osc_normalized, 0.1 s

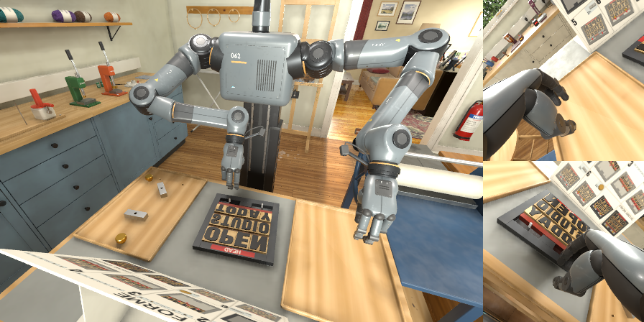R 377 17 58, -6 -1 -100, 99 9 -6, 22, tips 17 27 124, 25 66 125, 6 66 125, -13 40 66. L 513 388 113, 0 0 -100, -100 1 0, 39, tips 16 -18 124, 26 -74 125, 6 -74 125, -13 -40 66. Base. Camera 945 201 538, -80 -23 -55, -29 96 2

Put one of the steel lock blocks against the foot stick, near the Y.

[0.000, 0.000, 0.000, 0.000, 0.000, 0.000, 0.54, 0.000, 0.000, 0.000, 0.000, 0.000, 0.000, 0.000, 0.000, 0.000, 0.000, 0.000, 0.000, 0.000, 0.000, 0.000, 0.000, 0.000, 0.000, 0.19, 0.000, 0.000, 0.000, 0.000, 0.000, 0.000, 0.000, 0.000, 0.000, 0.000, 0.000, 0.000, 0.000, 0.000, 0.000]
